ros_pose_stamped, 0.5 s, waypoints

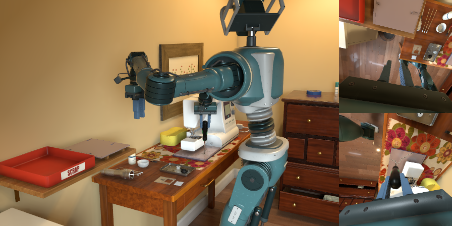R 307 -173 950, 11 -23 -97, 90 43 0, 25. L 357 328 1098, 0 0 -100, -1 -100 0, 23. Base. Camera -393 1389 1382, 49 -85 -21, -87 -50 -2
right_pose: {position: {x: 0.3070, y: -0.1729, z: 0.9502}, orientation: {x: 0.528, y: 0.839, z: -0.070, w: 0.112}}
right_gripper: {position: 0.0253}
left_pose: {position: {x: 0.3569, y: 0.3285, z: 1.0981}, orientation: {x: -1.000, y: 0.003, z: -0.001, w: 0.001}}
left_gripper: {position: 0.0233}
base: {forward: 0.0000, left: 0.0000, turn_left: 0.000}

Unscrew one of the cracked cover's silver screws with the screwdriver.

right_pose: {position: {x: 0.3075, y: -0.1741, z: 0.9455}, orientation: {x: 0.443, y: 0.887, z: -0.081, w: 0.105}}
right_gripper: {position: 0.0003}
left_pose: {position: {x: 0.3566, y: 0.3283, z: 1.0980}, orientation: {x: -1.000, y: 0.003, z: -0.001, w: 0.001}}
